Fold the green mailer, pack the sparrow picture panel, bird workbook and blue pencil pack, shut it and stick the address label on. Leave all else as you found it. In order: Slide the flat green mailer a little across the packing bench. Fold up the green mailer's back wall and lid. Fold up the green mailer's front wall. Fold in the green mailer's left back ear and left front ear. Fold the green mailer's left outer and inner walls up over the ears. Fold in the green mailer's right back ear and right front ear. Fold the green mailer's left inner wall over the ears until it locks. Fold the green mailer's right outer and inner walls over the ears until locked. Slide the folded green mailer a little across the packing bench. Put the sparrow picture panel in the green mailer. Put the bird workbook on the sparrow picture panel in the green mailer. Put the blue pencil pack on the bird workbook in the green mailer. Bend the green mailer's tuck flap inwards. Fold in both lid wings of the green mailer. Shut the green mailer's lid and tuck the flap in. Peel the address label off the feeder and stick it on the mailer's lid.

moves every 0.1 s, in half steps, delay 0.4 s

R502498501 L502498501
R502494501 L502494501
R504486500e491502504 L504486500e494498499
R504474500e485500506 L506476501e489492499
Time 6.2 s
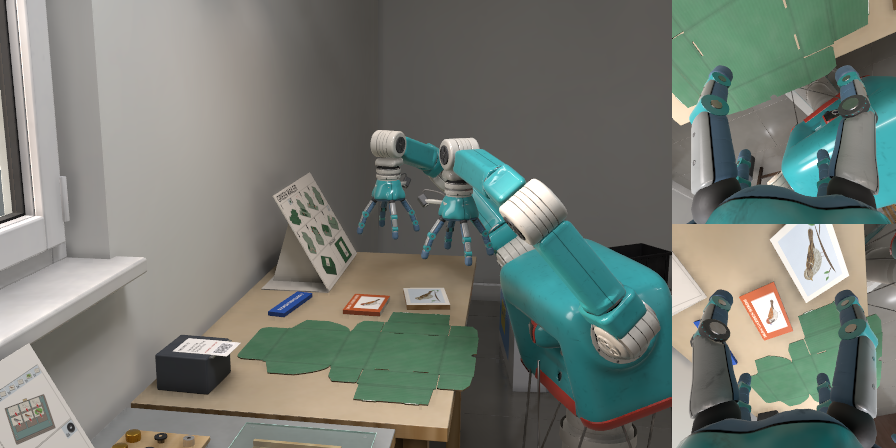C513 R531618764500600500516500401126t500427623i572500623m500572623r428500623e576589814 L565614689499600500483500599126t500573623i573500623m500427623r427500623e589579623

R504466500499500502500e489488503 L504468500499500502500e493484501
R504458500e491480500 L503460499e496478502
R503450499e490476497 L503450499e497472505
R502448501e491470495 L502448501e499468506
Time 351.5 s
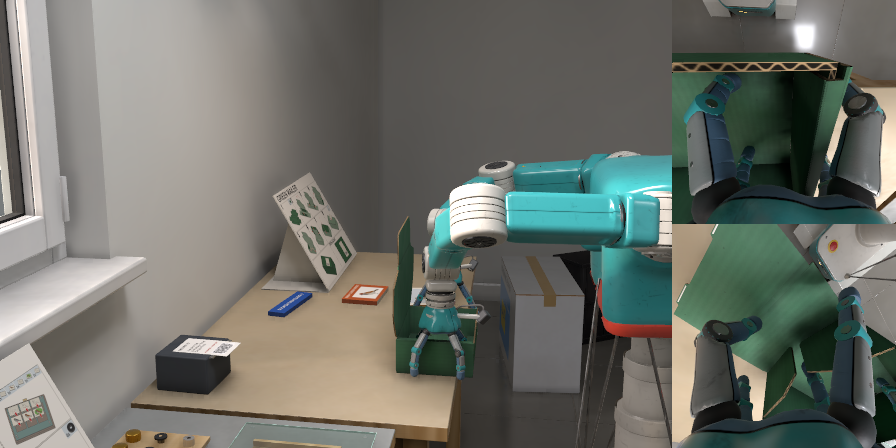C513 R561659716500600495480495402066t500461623i573500624m500540623r425500623e602591776 L551664653499600496556498417114t500564623i564500623m500436624r436500623e559575592

Ri494500501r508500501
Ri493500501r507500501
Ri493500500r507500500 Lm500499499
R498496496503500499500i494500500r507500500
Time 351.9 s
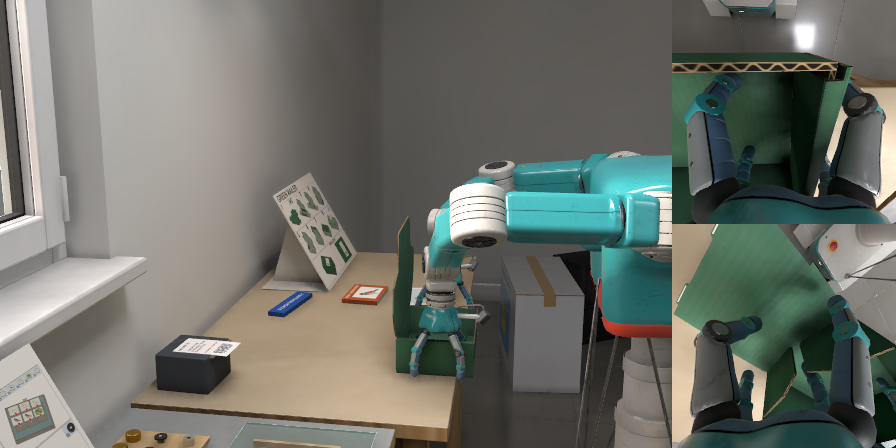C513 R561659716500600495480495402066t500461623i564500626m500540623r434500626e602591776 L551664653499600497556498417114t500564623i564500623m500436624r436500623e559574592

R495494493510500499500i494500499r507500500
R494494490510500499500i494500499r507500499
R498494487i494500499r506500499
R500494491i493500499r506500499
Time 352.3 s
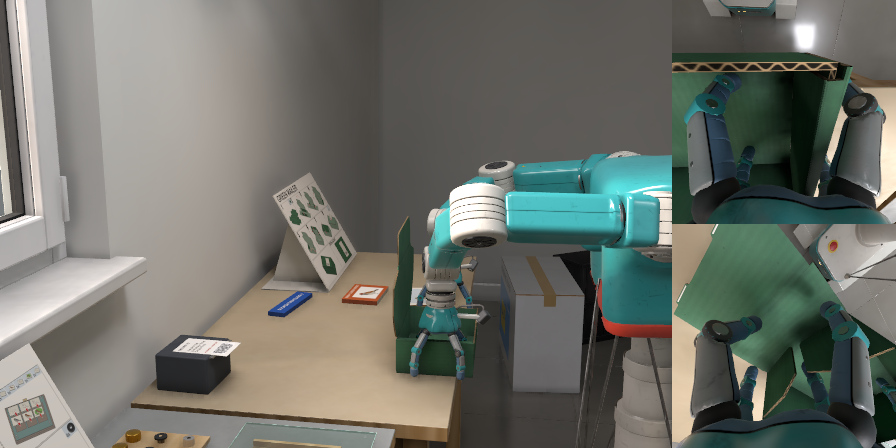C513 R561659716500600496480496402066t500460623i556500627m500540623r443500627e602591776 L551664653499600496556498417114t500564623i564500623m500436623r436500623e559575592

R500496496i493500499r506500498
Ri494500498r506500498
Ri494500498r506500498 Lm500499501
hold
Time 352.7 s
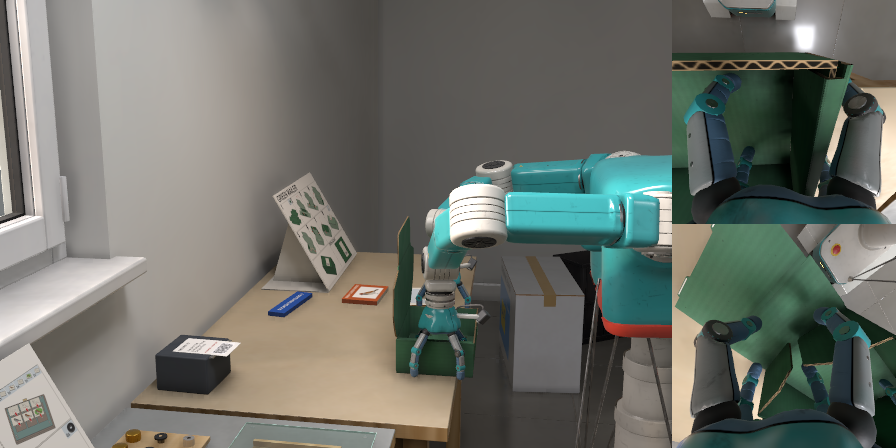C513 R560659714501600501480501402066t500460623i549500626m500540623r451500626e600590772 L551664653499600496556497417114t500564623i564500623m500436623r436500623e559575592

R500496496r503500499
R499496490
R496496482
R497496477 Li499500500
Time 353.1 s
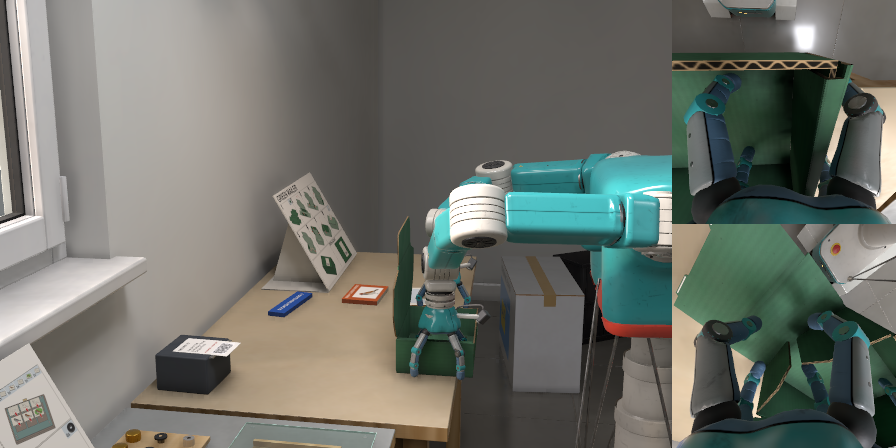C513 R560658714501600500480501402066t500460623i541500624m500540623r458500624e600590771 L551664653499600496556497417114t500564623i564500623m500436623r436500623e559575592

R497496477
R496496475
R494498469e487494474 Lm500499500
R495498465i499500499r499500500e486496469
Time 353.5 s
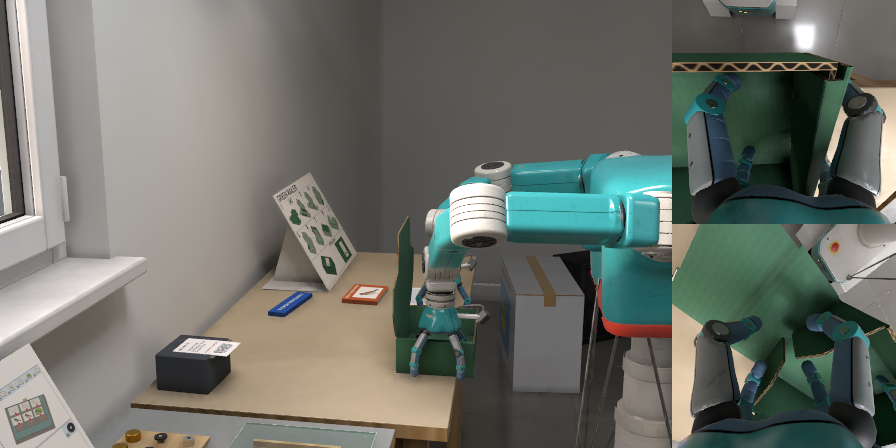C513 R559658711501600500481501402066t500460623i540500624m500540623r460500623e599590770 L551664653499600496556498417114t500564623i564500623m500436623r436500623e559575592

R494498467i498500499
R495498468
R495498472i500500499r498500500
R492498477i501500500
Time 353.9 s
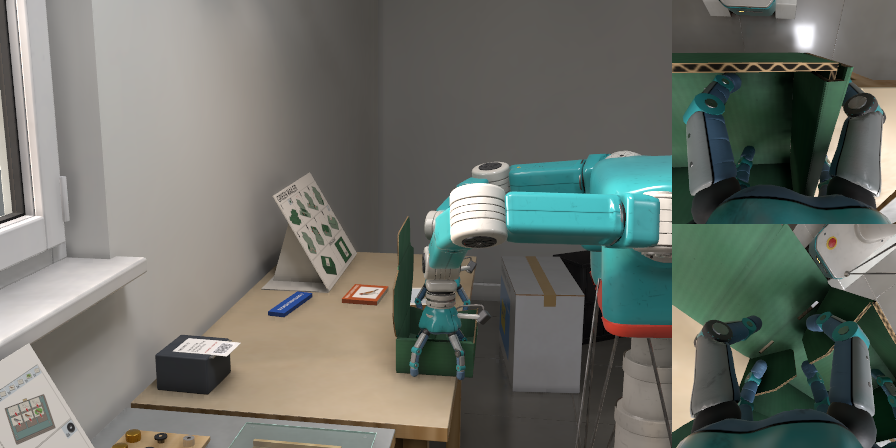C513 R558658705501600501480501402066t500460623i540500624m500540623r461500623e596590765 L551664653499600496556498417114t500564623i564500623m500436623r436500623e559575592

R498498483i503500500
R508498491
R510498499
R507498504i501500501r501500500
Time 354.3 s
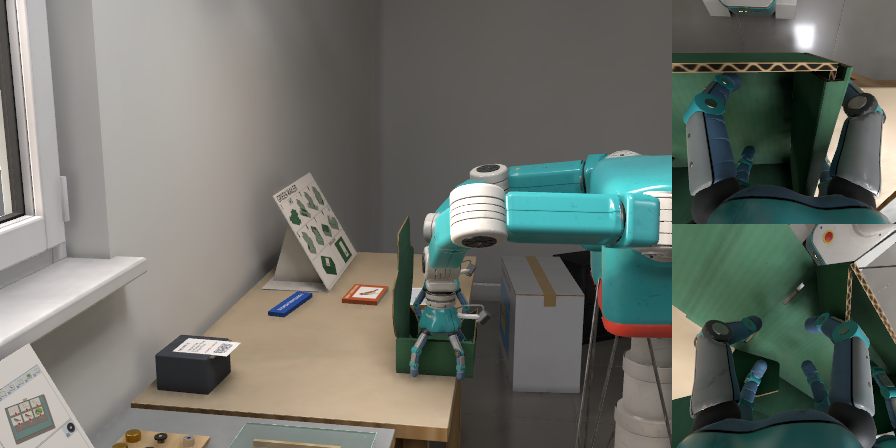C513 R557658698501600500480500402066t500460623i538500622m500540623r460500623e594590759 L551664653499600496556498417114t500564623i564500623m500436623r436500623e559575592

R507498520i501500502
R507498541i501500502r502500500 Lm500499500
R506496559
R505492565 Lm500499499
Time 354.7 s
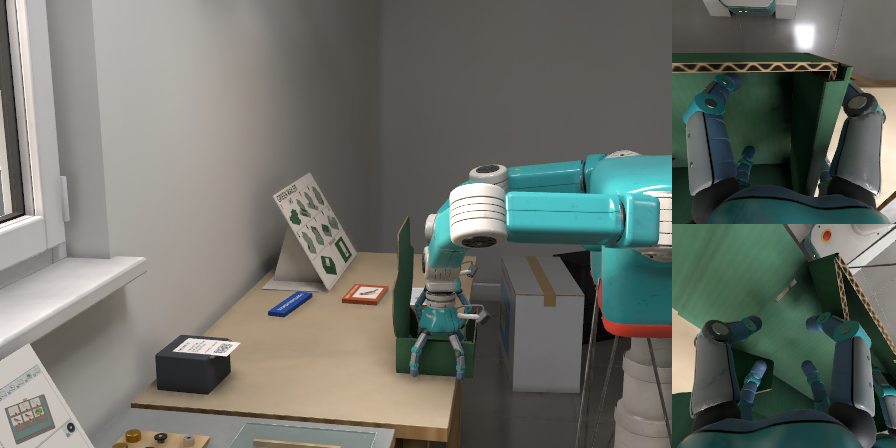C513 R557658697500600500480500402066t500460623i539500622m500540623r460500623e593590757 L551664653499600496556498417114t500564623i564500623m500436623r436500623e559575592

R506476559i500500499r499500500
R508456546i499500499
R511436534 Li498500501
R516426525e515452529
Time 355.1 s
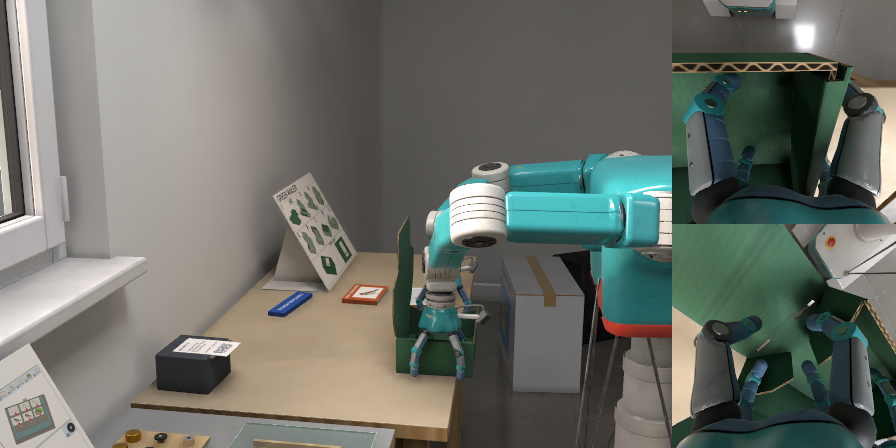C513 R559658707500600500480500402066t500460623i541500624m500540623r461500623e596590764 L551664653499600496556498417114t500564623i564500623m500436623r436500623e559575592

R513444514
R506474506 Lm500500501
hold
hold
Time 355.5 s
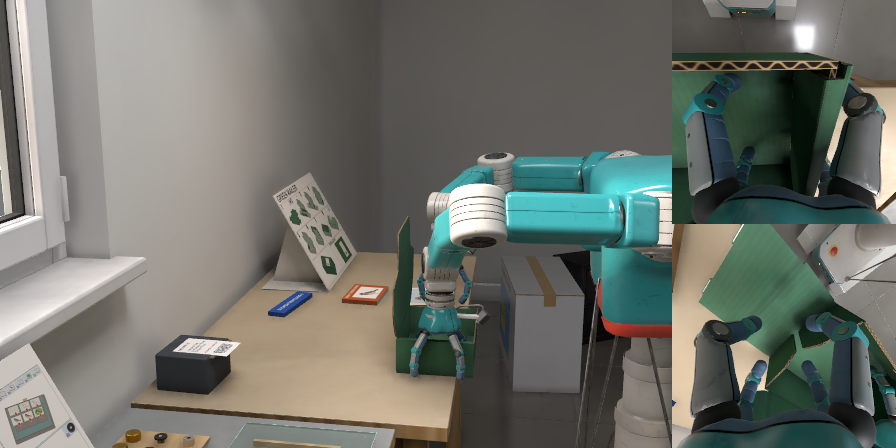C513 R561647716500600500480500402066t500460623i540500624m500540623r461500623e601585774 L551664653499600496556497417114t500564623i564500623m500436622r436500623e559575592

R512504536500538500500
R522510567500570500500
R519506552500552500500
R507500516
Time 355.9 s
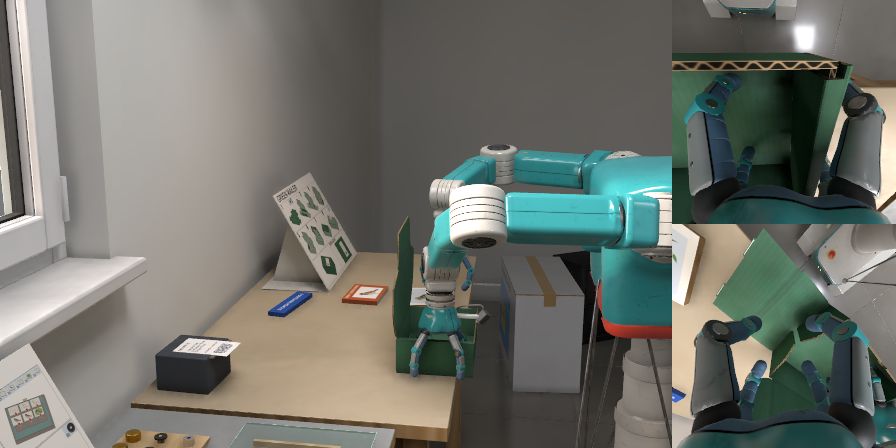C513 R562642717501600500480500402066t500460623i540500624m500540623r461500623e602580776 L551664653499600496556497417114t500564623i564500623m500436623r436500623e559575592

hold
hold
hold
Rt500495502i505500501m500504501r495500501
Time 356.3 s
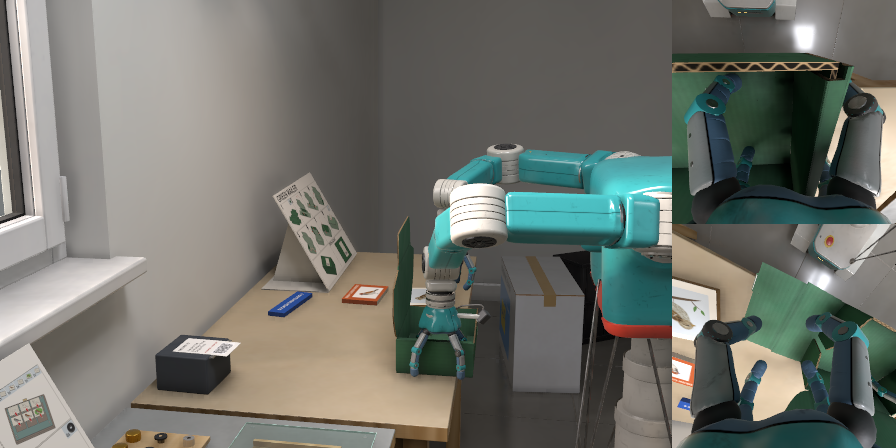C513 R565643727500600500448500414066t500460623i540500624m500540623r461500623e608580784 L551664653499600496556497417114t500564623i563500623m500436623r436500623e559575592

Rt500486503i515500502m500514502r484500502
Rt500476502i526500501m500526501r477500502 Li499500501
Rt500473499i527500499m500527499r472500499
Ri517500498m500517498
Ri510500498m500510498 Li499500500
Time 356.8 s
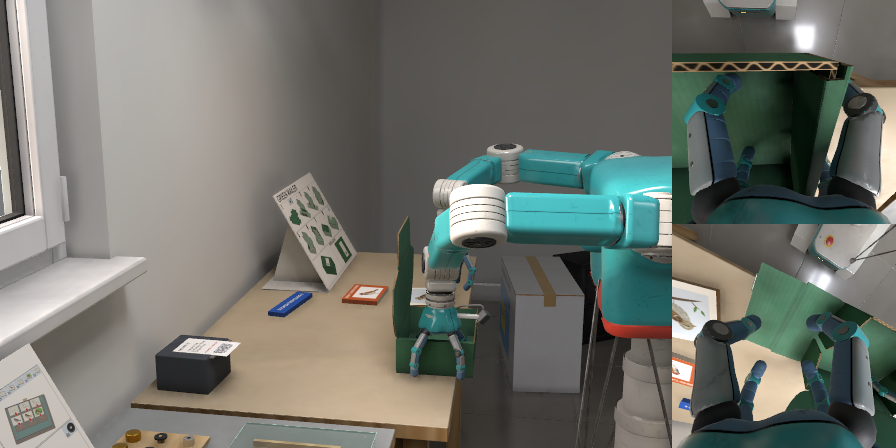C513 R565644727501600500448501414071t500457624i542500624m500542624r458500624e608580784 L551664653499600496555498417114t500564623i563500623m500436623r436500623e559575592

Rt500496499m500505499 Lm500501501
Ri503500499
R509500505500504500500
R548508529496516500500 L501506498496500500500
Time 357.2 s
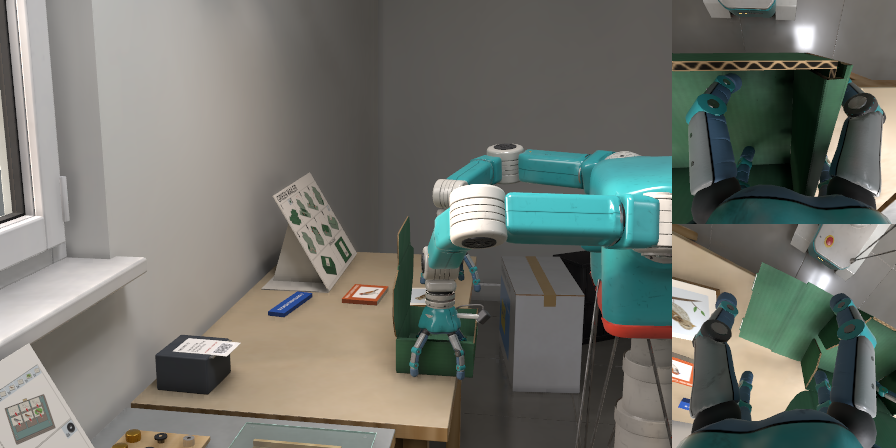C513 R565643727501600500449501414126t500429624i569500624m500568624r430500624e608580784 L551664653499600496555497417114t500564623i563500624m500436623r436500623e559575592

R587518557491528500500t500501500
R598524567488534500500
R590530560488536500500e596498566 Lm500501500
R575536554489536499500
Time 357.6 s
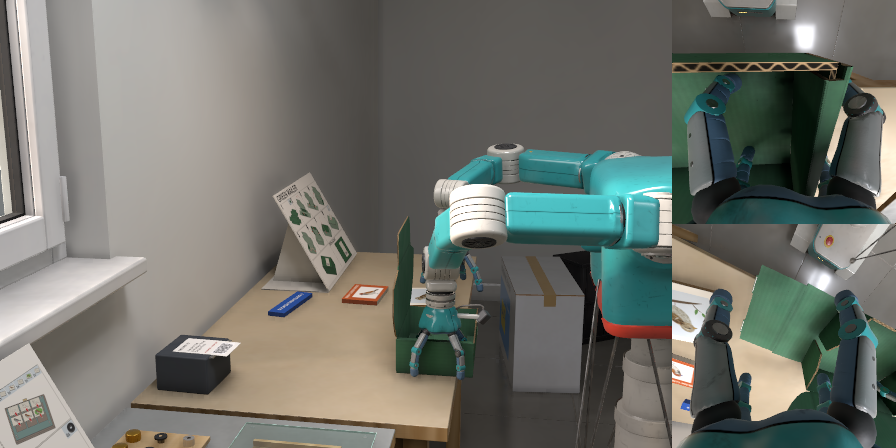C513 R567644728501600500446500416126t500427624i572500623m500573623r428500623e608580784 L551664653499600497555498417114t500564623i564500623m500436623r436500623e559575592

R563540552488534498500 Li499500500
R549546548480528498500
R537552544472522500500
R528560536468520500500
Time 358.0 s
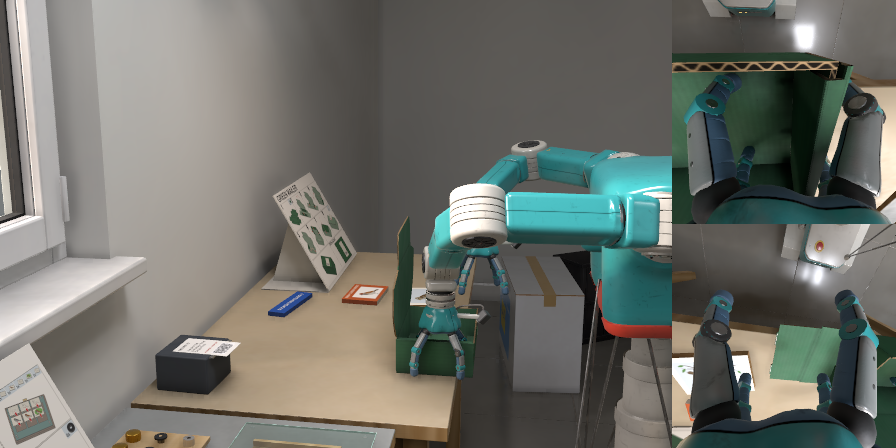C513 R588650741499600492426494433126t500428624i572500623m500573623r428500623e628580800 L551664653499600496555498417114t500564623i564500623m500436623r436500623e559575592

R518564529465518501500
R507566516471510502500 Li500500501
R499566502479504504500
R496556491482500504500
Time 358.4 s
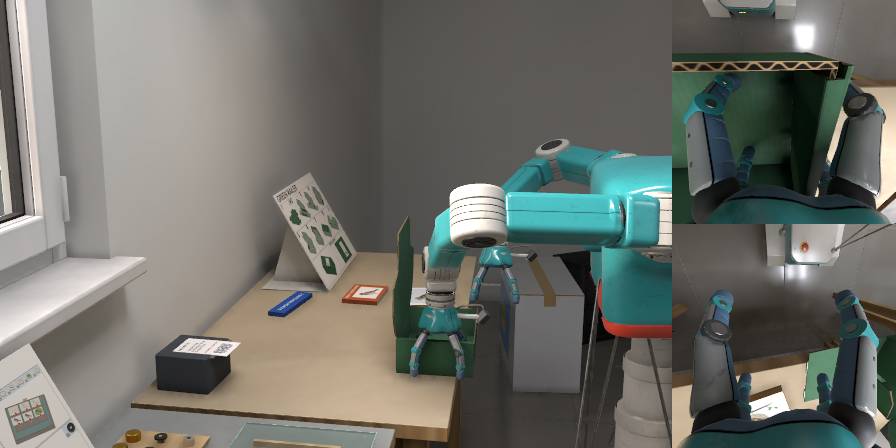C513 R598661751496597475414484451126t500428624i572500623m500573623r428500623e647581808 L551664653499600496555497417114t500564623i564500623m500436623r436500623e559575593

R494542485484500505500
R492524470489500503500e482522495
R491508458e473516491 Lm500501501
R492498466
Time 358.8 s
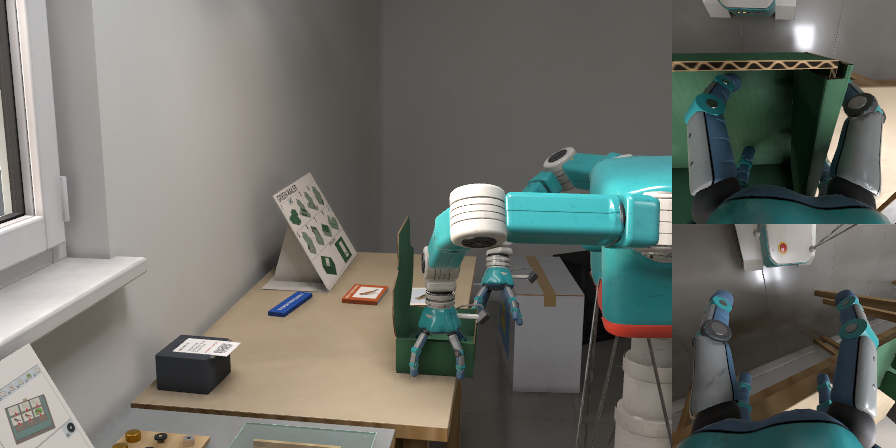C513 R599676752492590457412474461126t500428624i572500623m500573623r428500623e654588810 L551664653499600496555497417114t500564623i564500623m500436623r436500623e559575592

R496492479502498501500
R498476492
R498458499502498501500 Li500500499
R501440503501496503500
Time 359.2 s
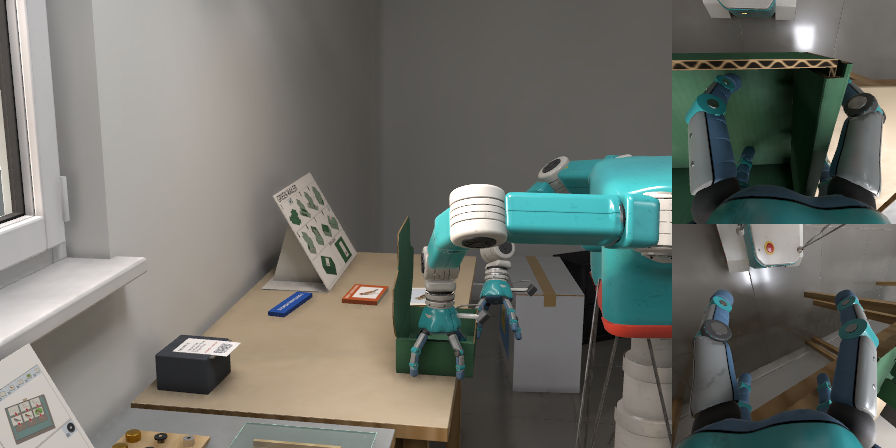C513 R597681746491587451412470463126t500428624i572500623m500573623r428500623e651594808 L551664653499600496555497417114t500564623i564500624m500436623r436500623e559575592

R500434500
R495456481
R489482459
R488498447
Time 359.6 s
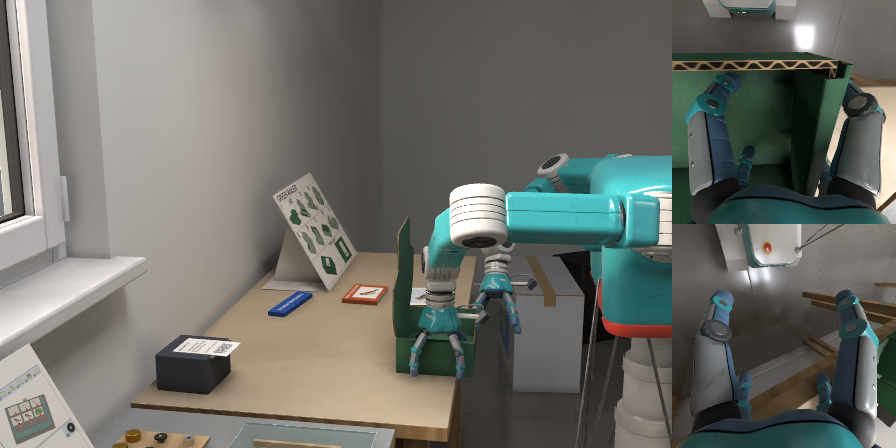C513 R597675744491587452413469461126t500428624i572500623m500572623r428500623e650592808 L551664653499600496555497417114t500564623i564500623m500436623r436500623e559575592

R490504448m500501499
R492504449 Li500500501
R492498454502498501500
R491482467512494500500
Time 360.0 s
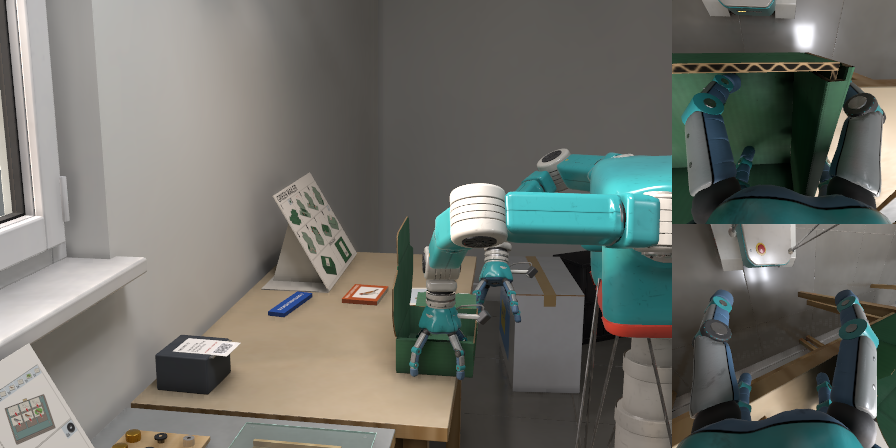C513 R595667739491587451414469461126t500428624i572500623m500572624r428500623e649589809 L551664653498600496555498417114t500564623i564500623m500436623r436500623e559575593

R491466483522488501500m500502500e454478483
R480460498532468509500 Lm500502500
R467462509534442517500
R454464513534418521500
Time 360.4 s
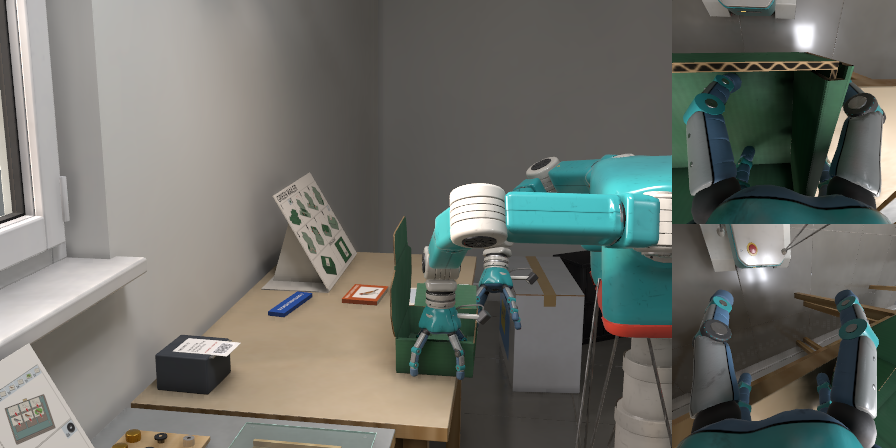C513 R593668728491588453414470459126t500428624i572500623m500572623r428500623e641594806 L551664653499600496555498417114t500564623i564500623m500436623r436500623e559575592

R444464510532402520500m500502499
R434466499524394518500
R427468486518390517500m500503498 Lm500502501
R427472470514392515500e435484445
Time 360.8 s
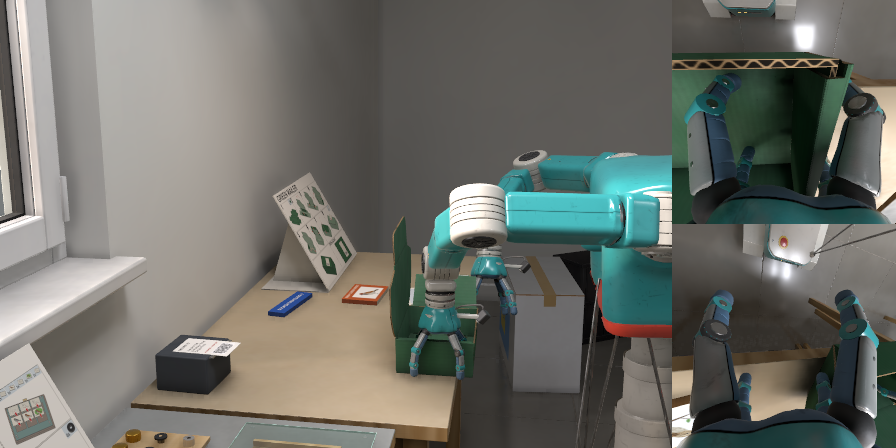C513 R587660729495596472435476428126t500428624i572500623m500572624r428500623e631588802 L551664653499600496555497417114t500564623i564500623m500436623r436500623e559575593

R435472461512400511500m500505497e439484442
R455462465510428506500m500506497
R476454477511458501500m500506497
R490468490506482501500m500506498
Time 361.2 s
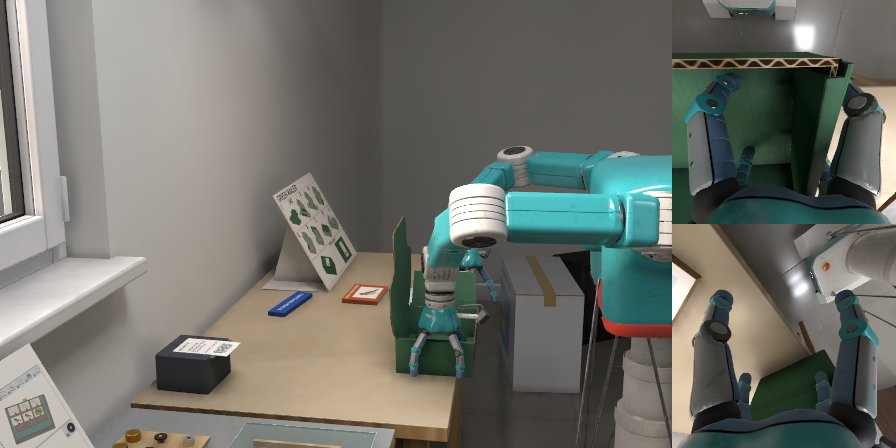C513 R572653729499599487511487401126t500428624i572500623m500570624r428500623e617583793 L551664653499600496555497417114t500564623i564500623m500436623r436500623e559575593

R498488496502496501500 Lm500502501
Li499500500
hold
R500494496t500504500i496500500m500496500r503500500
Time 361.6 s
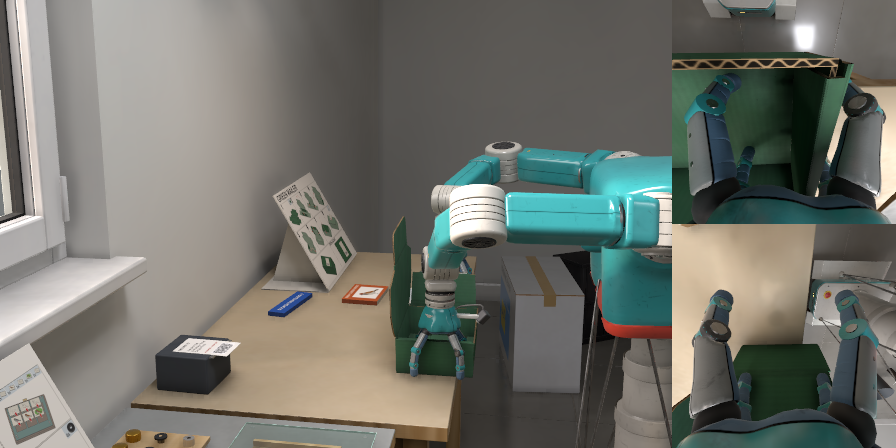C513 R564646722500600495556496417126t500428624i572500623m500573622r428500623e607579782 L551664653499600496555497417114t500564623i564500623m500436623r436500623e559575592

R498468478505500498500t500512500i488500500m500487501r511500500
R493446459511500497500i488500500m500487501r511500500
R494462450t500509499i489500499m500488500r510500499
R497492452t500506499i489500499m500489499r509500499
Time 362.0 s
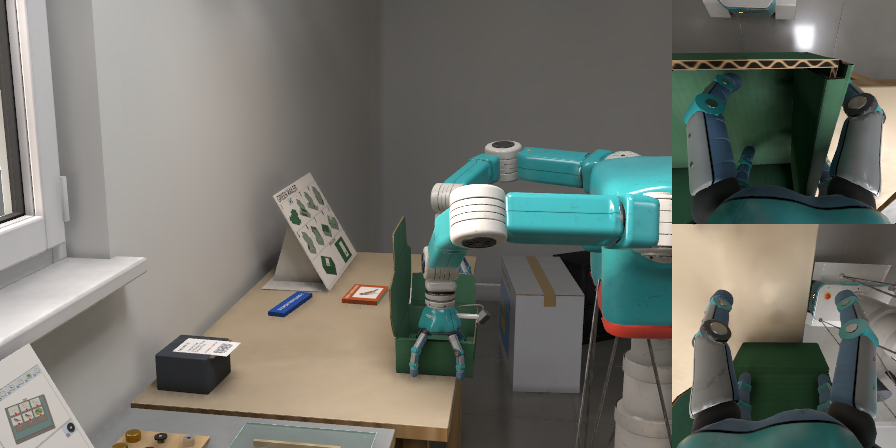C513 R564645722500600495556496417126t500428624i572500623m500575622r428500623e606578782 L551664653499600496555497417114t500564623i564500623m500436623r436500623e559575592

R499510458t500505500i496500500m500496500r503500500
R500518459t500505500i495500500m500496500r504500500 Lm500502501
R499524465500500500500t500501500m500498500
R498526476t500505501i482500499m500483499r516500499
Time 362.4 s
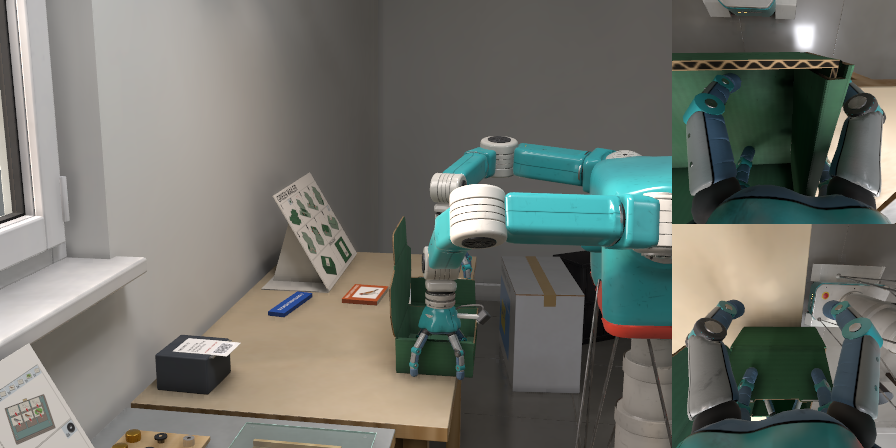C513 R562638714501600500556499417105t500441623i558500623m500559624r443500624e601574775 L551664653499600496555498417114t500564623i564500623m500436623r436500623e559575592

R499528486t500519499i466500494m500465494r533500494
R502526492t500529496i459500489m500458489r541500489
R502516497t500497499i513500501m500512501r486500501
R500506500m500530504r467500504
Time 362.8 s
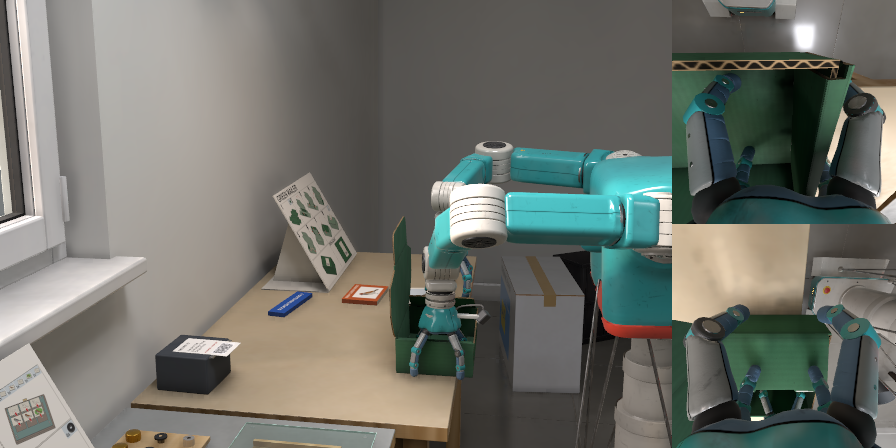C513 R562642706501600500555500417094t500445623i552500623m500553623r449500623e597577768 L551664653499600496555498417114t500564623i564500623m500436623r436500623e559575592

Rm500541504r456500504
Rm500528498r467500497
Rm500506499r478500496
Rm500496500
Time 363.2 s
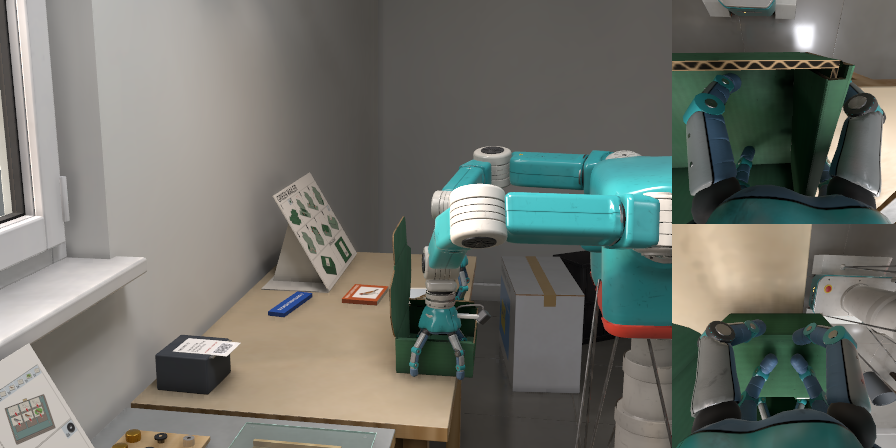C513 R562646705501600500556500417054t500460623i529500621m500527621r473500621e596580766 L551664653499600496555498417114t500564623i564500623m500436623r436500623e559575592

Rm500492501r495500499
Rm500492501r511500502
R500500500t500504500i496500500m500493501r510500503
R498506492t500509500i488500500m500487500r518500502e496498491
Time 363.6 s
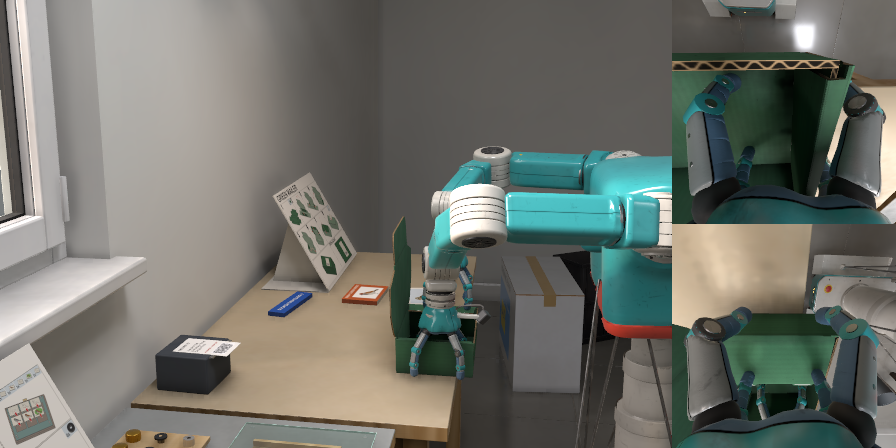C513 R562647705501600500556499417098t500448623i551500623m500559622r434500621e596580766 L551664653499600496555498417114t500564623i564500623m500436623r436500623e559575592

R498514483t500507500m500487500r516500501
R498518483t500505500i495500500m500489500r514500501
R499522493t500502500i496500500m500495500r513500500
R500524500t500503500i498500500m500497500r506500500 Li499500501
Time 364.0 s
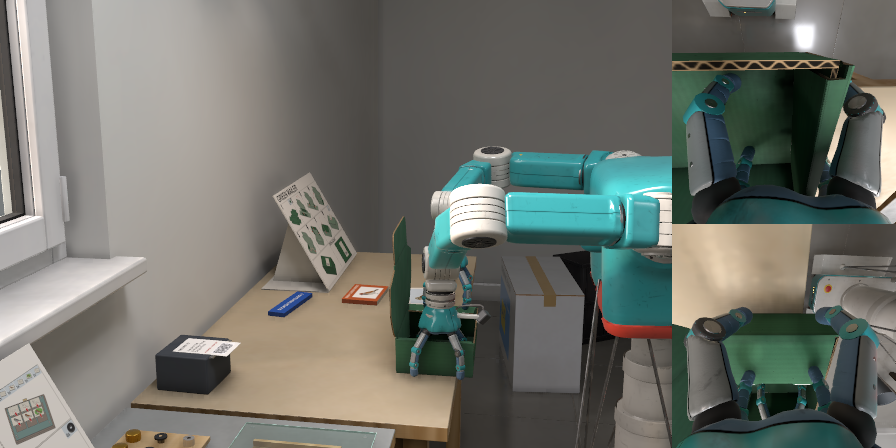C513 R561647705501600500556499417089t500450623i550500623m500552623r438500622e596580766 L551664653499600496555498417114t500564623i564500623m500436623r436500623e559575592

R501522503t500504500r505500500
R501522503t500501500i498500500r502500500
R501520503t500506499i490500498m500490499r510500499
R501514503t500512498i482500496m500481497r518500497
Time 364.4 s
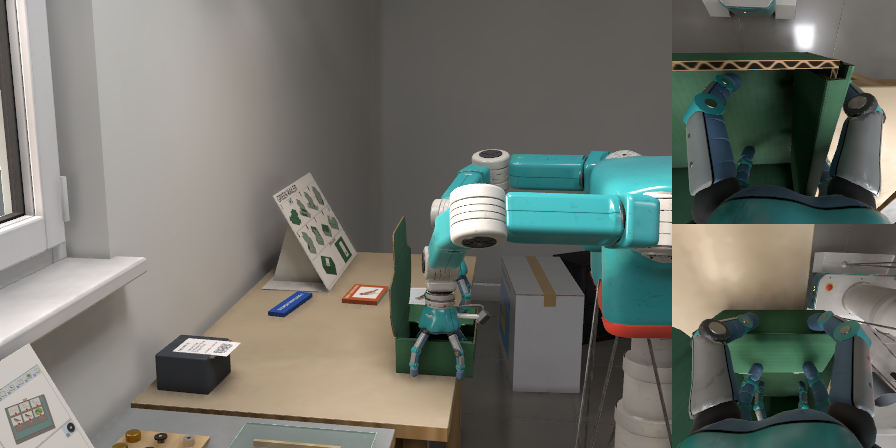C513 R561651702501600500556499417072t500456623i541500623m500542623r455500623e595582763 L551664653499600496555498417114t500564623i564500623m500436623r436500623e559575593

Rt500514497i481500494m500478495r521500495
Rt500497501i507500501m500504501r497500501
Rt500491502i511500502m500511502r489500503 Li499500500
Rt500489502i514500502m500516503r485500503
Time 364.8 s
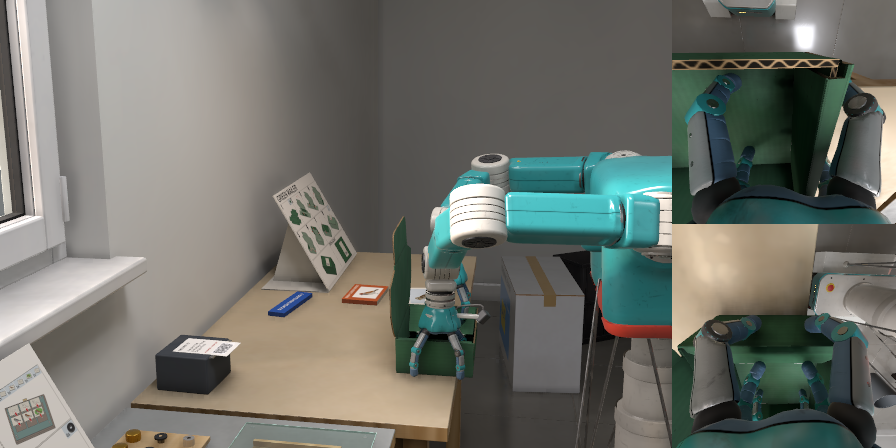C513 R561656702501600500556499417064t500461623i535500623m500539622r460500623e595585763 L551664653499600496555498417114t500564623i564500623m500436623r436500623e559575592

Rt500496500i507500501m500511501r489500501
Ri501500500m500503500
Rt500501500i498500500m500498500
Rt500501500m500496500r500500501
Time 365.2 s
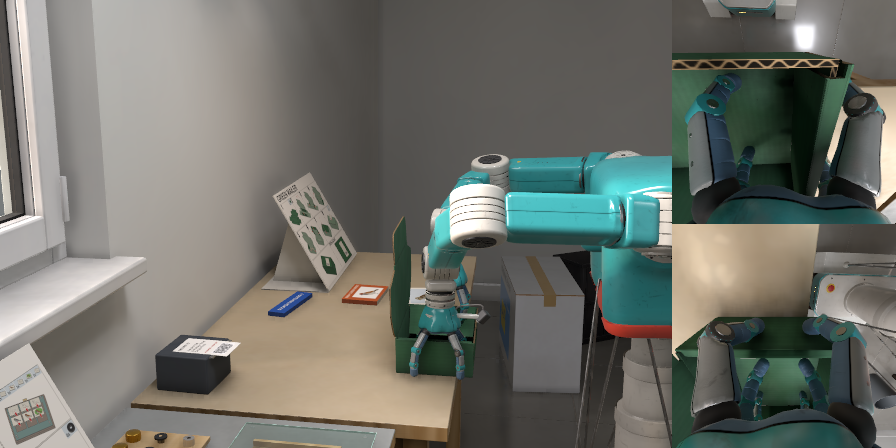C513 R561656703501600500556499417062t500462623i538500623m500537623r463500623e595585764 L551664653499600496555498417114t500564623i564500623m500436623r436500623e559575592

Rm500495500r504500500
R501508503r505500500
R500520504m500494499
R502526505r504500499
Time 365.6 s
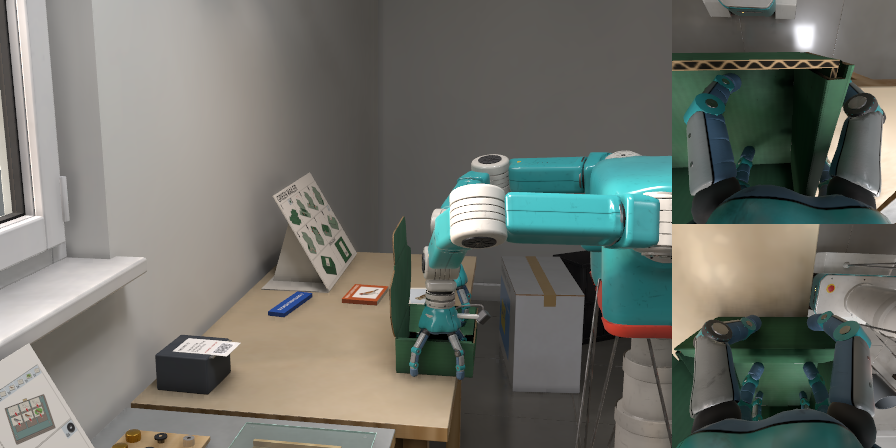C513 R561656703501600500556499417071t500460623i541500623m500543623r455500624e595585763 L551664653499600496555498417114t500564623i564500623m500436623r436500623e559575592

R502526504r503500499
R502518501m500496500
Rm500497500
hold
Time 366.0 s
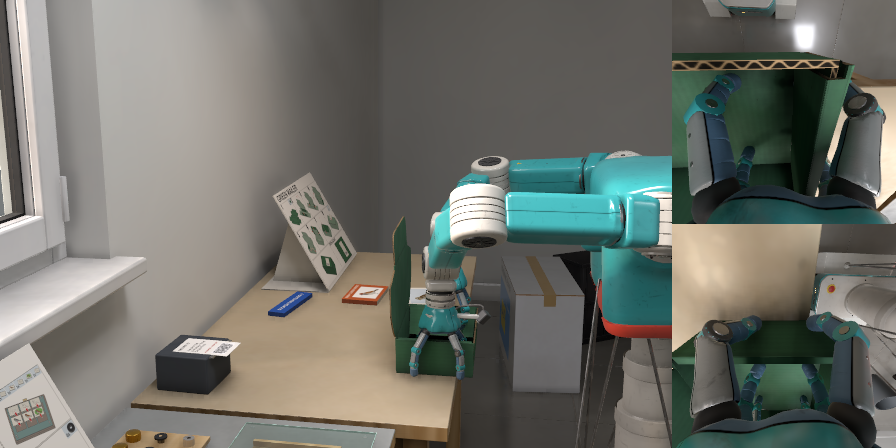C513 R561659703501600500556499417067t500460623i540500623m500541623r459500624e595586764 L551664653499600496555498417114t500564623i564500623m500436623r436500623e559575593

hold
R501500503t500505500i495500500m500499500r505500500
R502502505m500500501
R502502508t500505500i495500500r500500501
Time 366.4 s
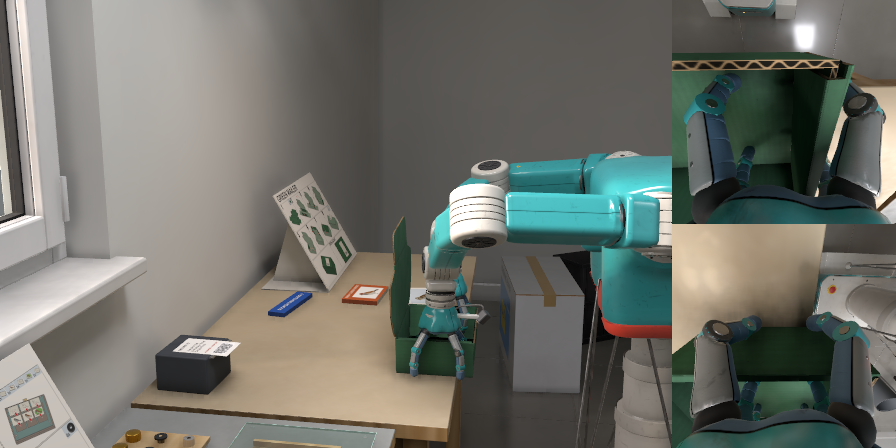C513 R561662703501600500556499417065t500460623i540500623m500539623r461500623e595589764 L551664653499600496555498417114t500564623i564500623m500436623r436500623e559575592

R502502508t500505500i495500500r499500500
R501500507t500505500i495500500
R502500505t500505500i494500500
R502498505t500505500i495500500
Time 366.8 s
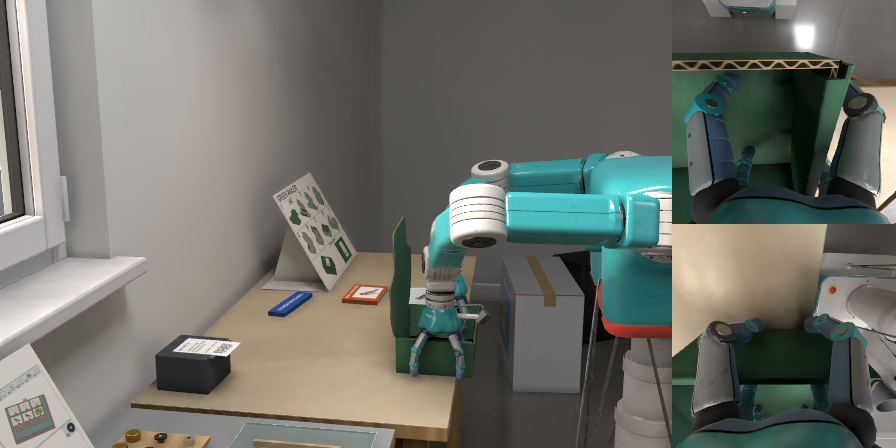C513 R561663704501600500556500417061t500464623i537500623m500539623r462500623e596589764 L551664653499600496555498417114t500564623i564500623m500436623r436500623e559575592

Rt500505500i494500500
R501498503t500505500i494500500
Rt500505500i494500500m500499499
Rt500505500i494500500
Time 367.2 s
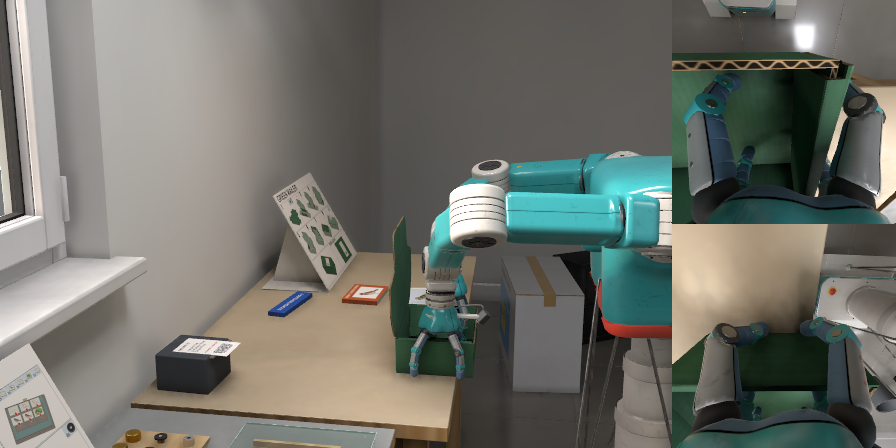C513 R562663705501600500556500417056t500470623i531500623m500539624r461500623e596589765 L551664653499600496555498417114t500564623i564500623m500436623r436500623e559575592

Rt500505500i494500500
Rt500505500i494500500
Rt500505500i494500500m500499500
Rt500505500i494500500m500499500
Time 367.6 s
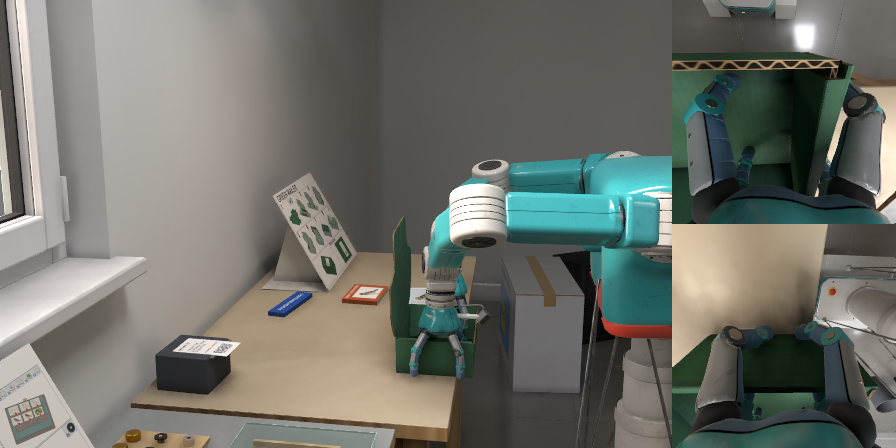C513 R562663706501600500556500417050t500476623i525500623m500540623r460500623e596589765 L551664653499600496555498417114t500564623i564500623m500436623r436500623e559575592

Rt500505500i494500500m500499500
Rt500505500i494500499m500499500
Rt500505500i494500499
Rt500506496i490500494m500489498r511500498
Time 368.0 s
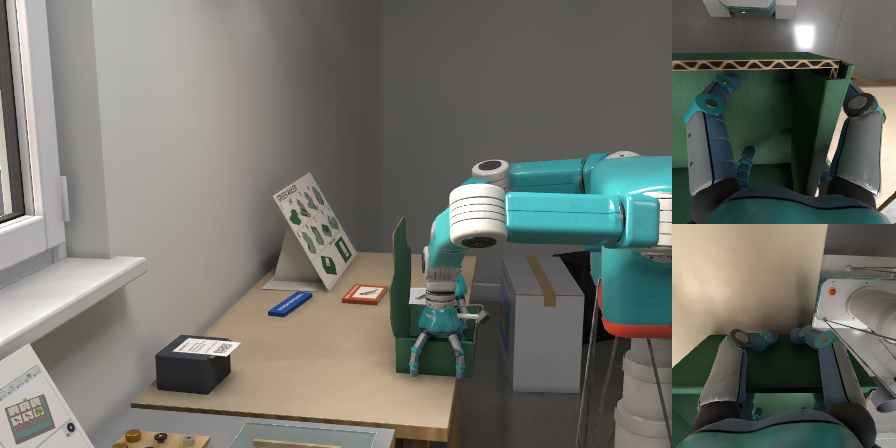C513 R562663706501600500556500417045t500482623i518500624m500540623r460500623e596589765 L551664653499600496555498417114t500564623i564500623m500436623r436500623e559575592

Rt500516489i475500483m500471491r529500491
Rt500521485i469500476m500463485r536500485
Rt500519487i471500478m500465486
Rm500472488r528500488 Lm500501500
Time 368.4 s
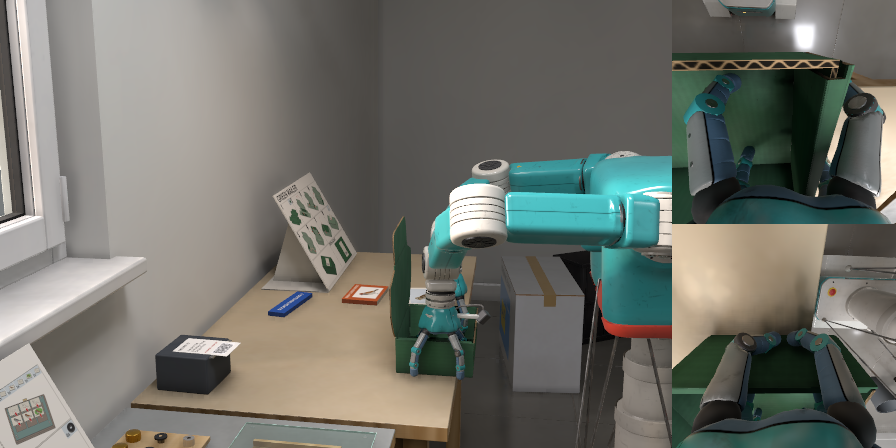C513 R562663706501600500556500417040t500486624i514500624m500540623r460500623e596589765 L551664653499600496555498417114t500564623i564500623m500436623r436500623e559575592

Rt500515489i474500478m500485494r515500494 Lm500501500
Rt500518486i470500472m500481491r519500491
Rt500520483i468500467m500478488r522500488
Ri468500466m501477487
